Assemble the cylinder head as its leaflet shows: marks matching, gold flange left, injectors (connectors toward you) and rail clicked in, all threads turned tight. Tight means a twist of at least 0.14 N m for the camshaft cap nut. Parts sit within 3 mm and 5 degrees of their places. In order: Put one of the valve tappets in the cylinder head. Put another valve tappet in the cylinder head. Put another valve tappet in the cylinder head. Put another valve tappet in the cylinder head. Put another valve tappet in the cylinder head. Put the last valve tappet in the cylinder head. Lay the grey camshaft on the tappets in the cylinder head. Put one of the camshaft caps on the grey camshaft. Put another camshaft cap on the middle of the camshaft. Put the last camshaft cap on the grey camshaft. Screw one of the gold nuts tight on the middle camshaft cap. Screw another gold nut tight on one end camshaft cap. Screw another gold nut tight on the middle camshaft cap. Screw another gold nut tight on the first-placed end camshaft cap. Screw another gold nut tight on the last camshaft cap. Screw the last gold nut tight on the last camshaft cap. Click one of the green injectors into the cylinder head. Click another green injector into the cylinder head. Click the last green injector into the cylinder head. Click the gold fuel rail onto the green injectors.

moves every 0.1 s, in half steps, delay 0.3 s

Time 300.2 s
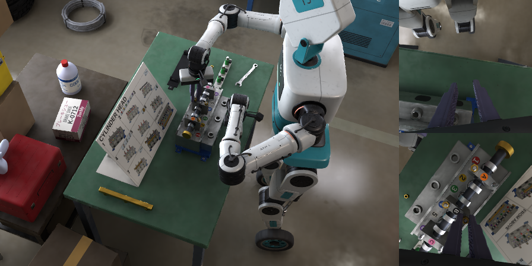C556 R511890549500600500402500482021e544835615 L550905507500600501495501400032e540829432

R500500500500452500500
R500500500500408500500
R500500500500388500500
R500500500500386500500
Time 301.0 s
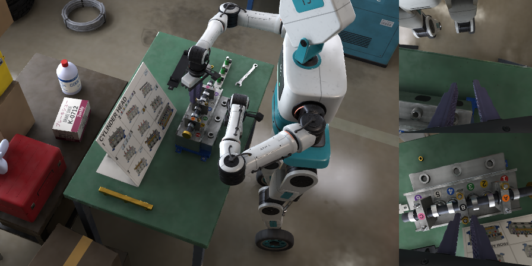C556 R511890549500600500452500412021e544833616 L550905507500600501495501400032e540829432

R500498500498386499500
R500500500500386500500
R500500500500384500500
R501500498500384500500
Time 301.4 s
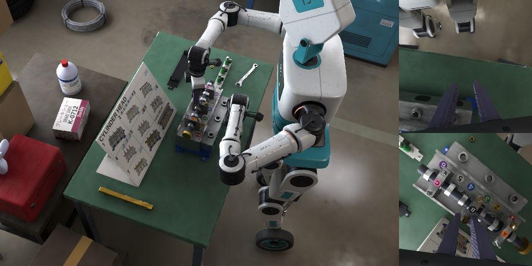C556 R511890549500600499537499407021e544832616 L550905507500600501495501400032e540829432

R500500500500384500500
R500500500500384500500
R500498500498384499500
R500498500498386499500
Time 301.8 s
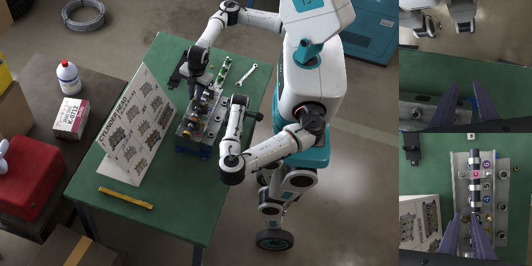C556 R511890549500600500595500469021e544831616 L550905507500600501495501400032e540829432

R500500500500386500500
R500500500500384500500
R500500500500384500500
R500500500500384500500
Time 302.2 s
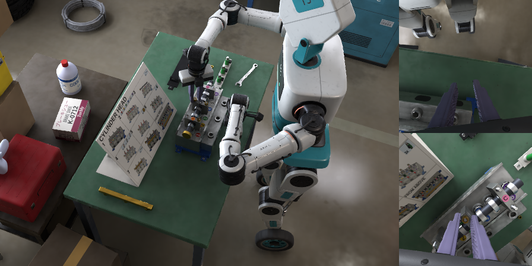C556 R511890549501600499585500552021e544830616 L550905507500600501495501400032e540829432

R500500500500384500500
R500500500500384500500
R500500500500384500500
R500500500500394500479
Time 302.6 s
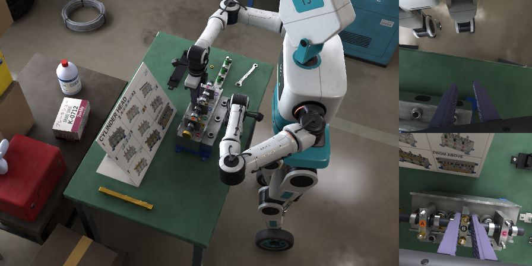C556 R511890549501600500514500599021e543829616 L550905507500600501495501400032e540829432

R500500500500434500500
R500500500500476500500
hold
hold
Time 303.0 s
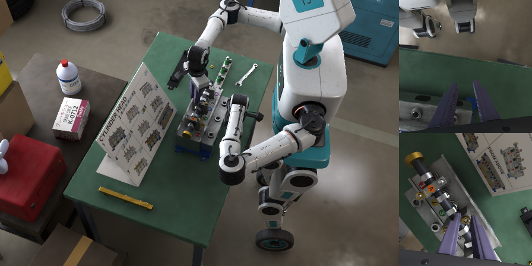C556 R511890549501600500439500579021e543829616 L550905507500600501495501400032e540829432

hold
R500500500500508500500
R500500500500548500500
R500500500500592500500
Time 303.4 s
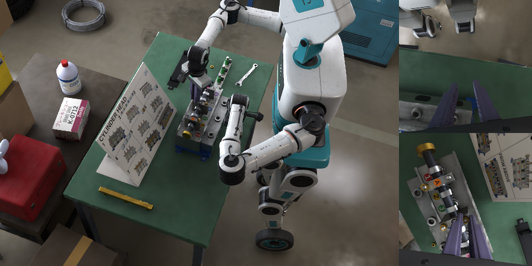C556 R511890549500600501436500577012e543829616 L550905507500600501495501400032e540829432

R500500500500612500500
R500500500500614500500
R500500500500616500500
R500500500500616500500
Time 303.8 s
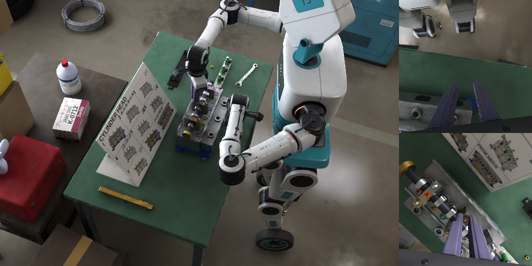C556 R511890549501600500498500600012e543829616 L550905507500600501495501400032e540829432

R500500500500616500500
R500500500500616500500
R500500500500614500500
R500500500500614500500
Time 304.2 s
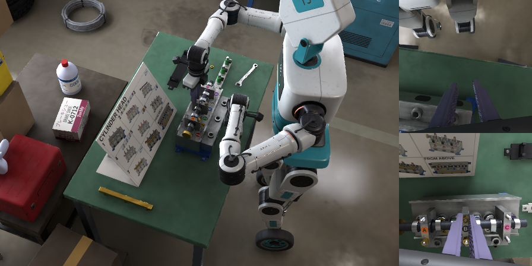C556 R511890549501600500568500573012e544830616 L550905507500600501495501400032e540829432

R500500500500616500500
R500500500500616500500
R500500500500616500500
R500500500500616500500
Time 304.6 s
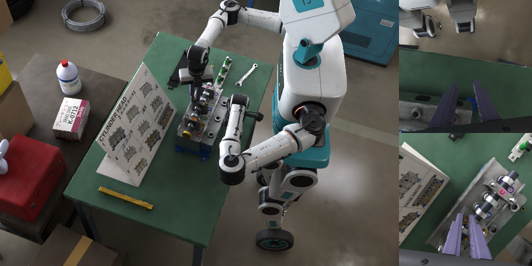C556 R511890549500600499600500496012e544831617 L550905507500600501495501400032e540829432

R500500500500616500500
R500500500500616500500
R500500500500614500500
R500500500500614500500
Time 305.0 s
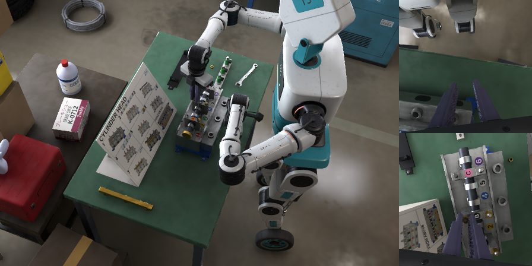C556 R511890549499600499551500414012e544832617 L550905507500600501495501400032e540829432

R500500500500616500500
R500500500500616500500
R500500500500616500500
R500500500500616500500
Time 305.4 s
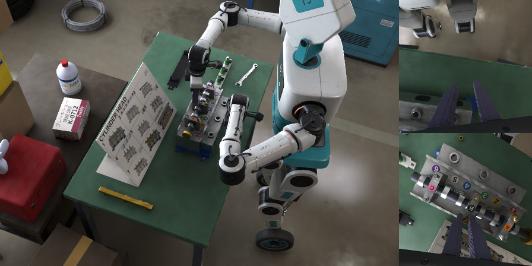C556 R511890549499600500478499402012e544833616 L550905507500600501495501400032e540829432

R500500500500614500500
R500500500500606500500
R500500500500568500500
hold
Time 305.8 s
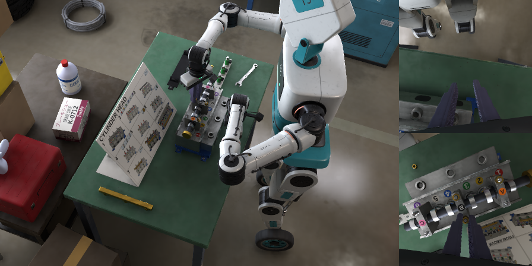C556 R511890549499600501411499454012e544834616 L550905507500600501495501400032e540829432

R500500500500504500500
hold
hold
R500500500500500500510
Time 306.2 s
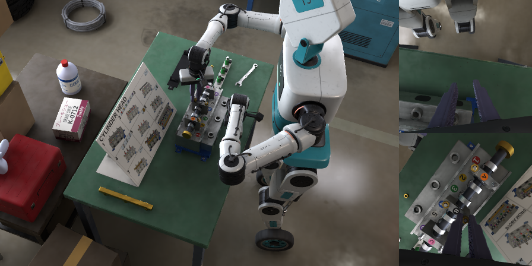C556 R511890549499600501402499482012e544835615 L550905507500600501495501400032e540829432

R500500500500500500509
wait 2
R500500500500492500500
R500500500500450500500
R500500500500408500500
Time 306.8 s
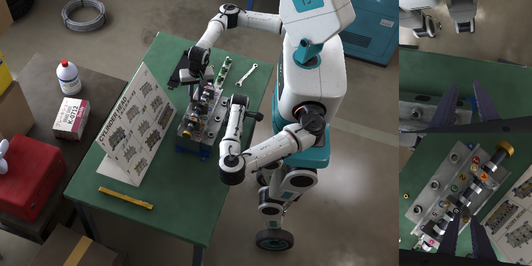C556 R511890549499600501402500482021e544834615 L550905507500600501495501400032e540829432

R500500500500390500500
R500500500500386500500
R500500500500384500500
R500500500500384500500
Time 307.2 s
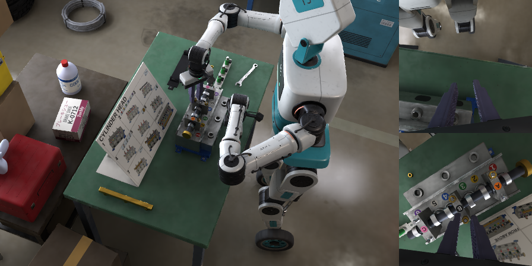C556 R511890549499600500427500432021e544833616 L550905507500600501495501400032e540829432

R501500498500384500500
R501500498500384500500
R500500500500384500500
R500500500500384500500
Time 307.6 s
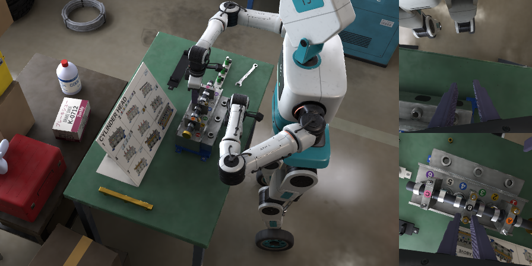C556 R511890549499600500505500400021e544832616 L550905507500600501495501400032e540829432

R500500500500384500500
R500500500500386500500
R500500500500386500500
R500500500500384500500
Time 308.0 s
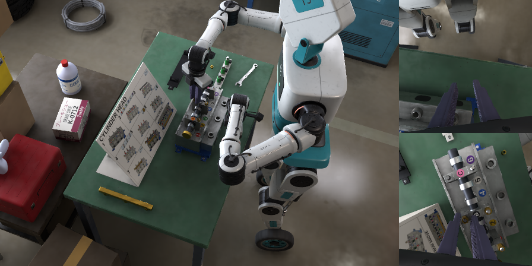C556 R511890549500600500580500440021e544831616 L550905507500600501495501400032e540829432

R500500500501384498500
R500500500501384498500
R500500500500384500500
R500500500500384500500
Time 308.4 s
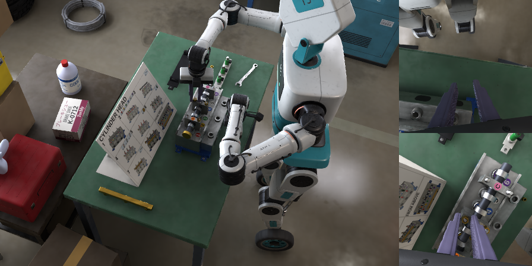C556 R511890549500600500597500523021e544830616 L550905507500600501495501400032e540829432

R500500500500386500500
R500500500500386500500
R500500500500384500500
R499500502500384500500
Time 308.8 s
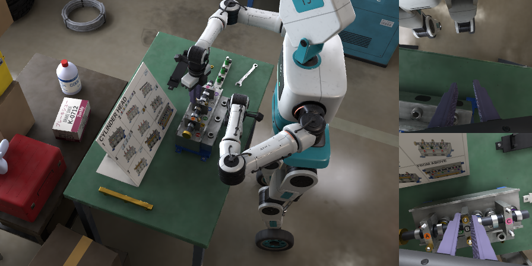C556 R511890549500600500545500589021e543829616 L550905507500600501495501400032e540829432

R500500500500384500500
R500500500500392500479
R500498500500434500500
R500498500500476500500
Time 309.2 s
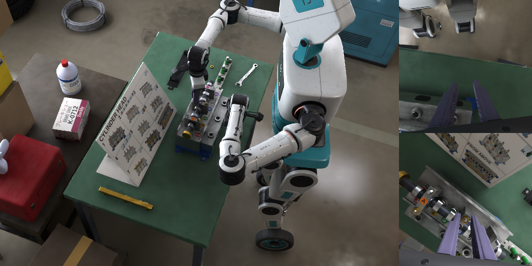C556 R511890549500600500461500592021e543829616 L550905507500600501495501400032e540829432

R500500500
hold
hold
R500500500500508500500
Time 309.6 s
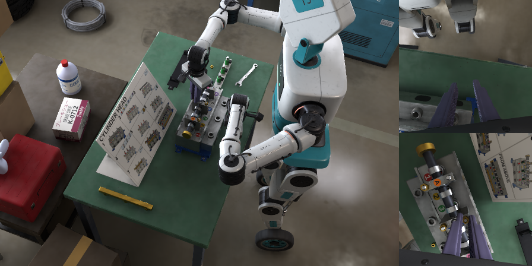C556 R511890549500600500435500576012e543829616 L550905507500600501495501400032e540829432

R500500500500550500500
R500500500500592500500
R500500500500612500500
R500500500500616500500
R500500500500616500500
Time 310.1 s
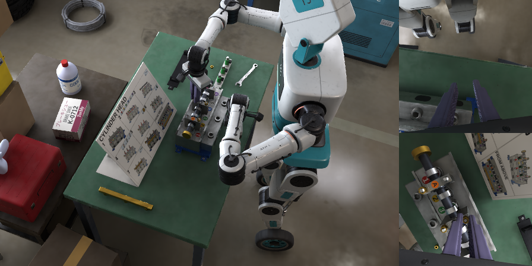C556 R511890549500600500466500594012e543829616 L550905507500600501495501400032e540829432

R500500500500614500500
R500500500500614500500
R500500500500616500500
R500500500500616500500
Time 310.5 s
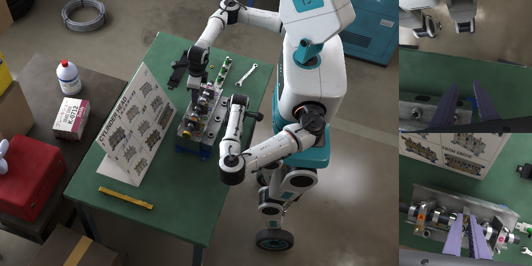C556 R511890549500600500541500591012e544830616 L550905507500600501495501400032e540829432

R500500500500616500500
R500500500500616500500
R500500500500616500500
R500500500500616500500
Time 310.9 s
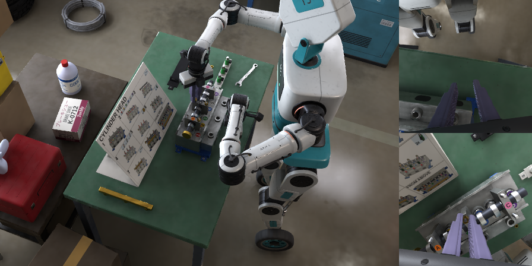C556 R511890549500600500596500528012e544830616 L550905507500600501495501400032e540829432

R500502500500614500500
R500502500500614500500
R500502500500616500500
R500502500500616500500
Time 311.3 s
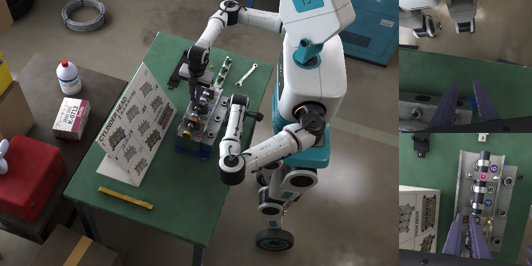C556 R511890549500600500583500444012e544831616 L550905507500600501495501400032e540829432

R500502500500616500500
R500502500500616500500
R500502500500616500500
R500502500500614500500
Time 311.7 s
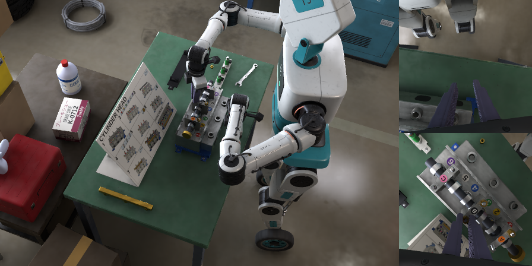C556 R511890549500600500511500401012e544832616 L550905507500600501495501400032e540829432

R500502500500614500500
R500502500500616500500
R500502500500608500500
R500502500500568500500
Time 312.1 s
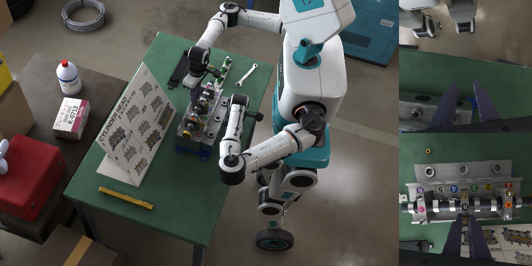C556 R511890549499600500431500428012e544833616 L550905507500600501495501400032e540829432

hold
hold
R500500500500500500500
hold
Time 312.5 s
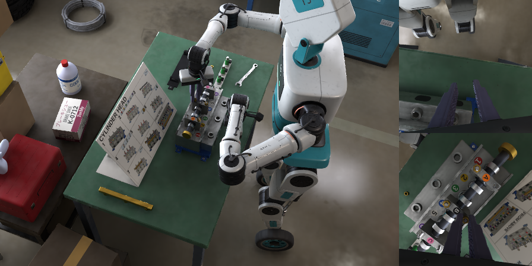C556 R511890549500600500402500482012e544834615 L550905507500600501495501400032e540829432

R500500500500500500510
R500500500500500500509
hold
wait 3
R500500500500492500500
